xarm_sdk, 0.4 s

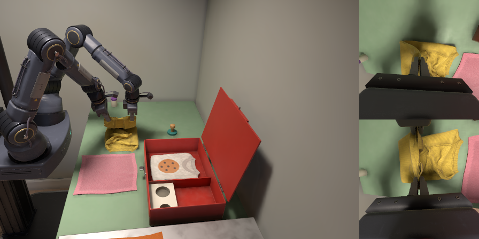R 368 68 124, 25 24 -94, 6 -97 -23, 4. L 489 70 123, -2 24 -97, 0 -97 -24, 5. Base. Camera 493 -1103 815, 18 84 -51, 98 -16 7
right.set_servo_cartesian([367.8, 67.9, 124.1, -166.1, -15.1, -0.1])
right.set_gripper_position(33)
left.set_servo_cartesian([489.2, 69.7, 123.5, -166.1, 1.2, 0.1])
left.set_gripper_position(35)
base.move(0.0, 0.0, 0.0)

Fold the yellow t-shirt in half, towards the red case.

right.set_servo_cartesian([369.0, 24.6, 81.8, -162.8, -14.8, 0.0])
right.set_gripper_position(12)
left.set_servo_cartesian([490.4, 26.8, 81.2, -162.9, 0.0, 0.1])
left.set_gripper_position(0)
